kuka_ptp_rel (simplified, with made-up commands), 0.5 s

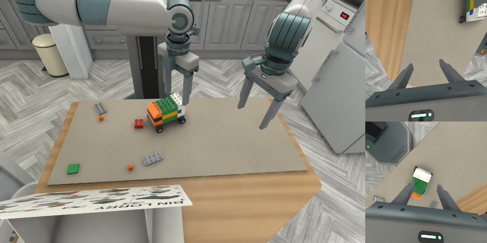R joints 98 -1 -93 88 -82 87 -42, 541 136 149, 0 0 -100, 76 65 0, 76. L joints 108 50 -109 90 -79 85 -27, 651 369 158, 0 0 -100, -90 -43 0, 90. Torso joints 568. Base. Camera 1064 92 594, -67 9 -74, 8 100 5

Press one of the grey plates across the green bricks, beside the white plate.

R: PTP_REL {A1 -3.24, A2 2.42, A3 0.20, A4 -13.32, A5 -3.11, A6 1.35, A7 -54.85}
L: PTP_REL {A1 0.02, A2 0.07, A3 0.00, A4 0.07, A5 -0.01, A6 -0.01, A7 0.00}
